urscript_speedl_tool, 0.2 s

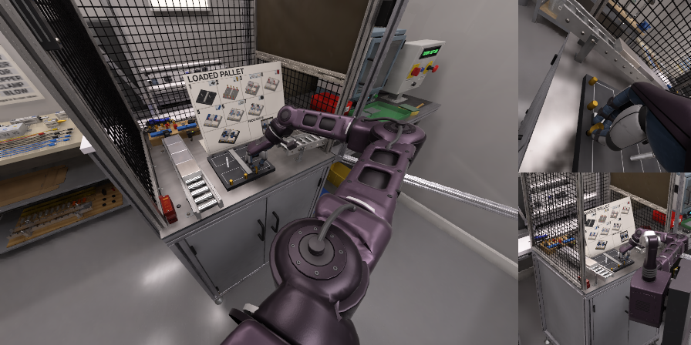R -12 404 460, -6 100 -2, -99 -6 -12, 4, tips 12 29 104, 20 47 106, 5 46 105, -9 36 47, -18 35 43. Base. Head -60 43. Camera 450, 0 68 73, 100 0 0

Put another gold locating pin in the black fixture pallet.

speedl(in_tool([0.001, 0.000, 0.010, 0.00, 0.00, 0.00]), a=5)
rq_move(255)
set_thumb([0.000, 0.000, 0.000])
set_index([0.000, 0.000, 0.000])
set_middle([0.000, 0.000, 0.000])
set_ring([0.000, 0.000, 0.000])
set_little([0.000, 0.000, 0.000])
set_base([0.000, 0.000, 0.00])
set_head([0.00, 0.00])
